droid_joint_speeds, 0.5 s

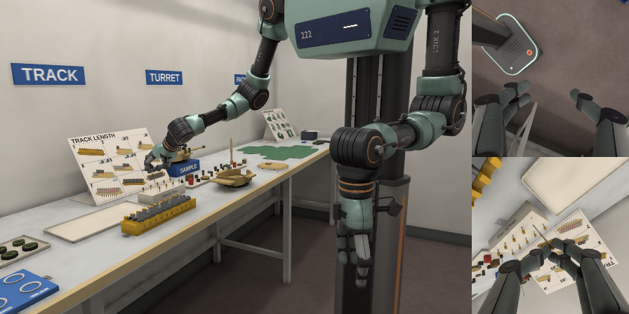R joints -13 33 86 -19 -69 34, 369 -611 156, 16 -74 -66, 91 -15 39, 0, tips 0 -7 145, 12 9 147, -12 3 145. L joints -13 -1 101 -1 -91 -131, 333 234 103, -4 1 -100, 65 76 -2, 62, tips 0 40 146, 12 -39 147, -12 -39 147. Torso joints 945. Base. Camera 861 568 441, -59 -78 -20, -80 61 -3

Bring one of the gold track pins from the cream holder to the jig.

[-0.01, -0.33, 0.14, -0.24, 0.17, -1.53, 1.00, 0.000, 0.000, 0.000, 0.000, 0.000, 0.000, 0.000, 0.000, 0.000, 0.00, 0.00, 0.00, 0.00, 0.00, 0.00, 0.51, 0.000, 0.000, 0.000, 0.000, 0.000, 0.000, 0.000, 0.000, 0.000, 0.000, 0.000, 0.000, 0.000]
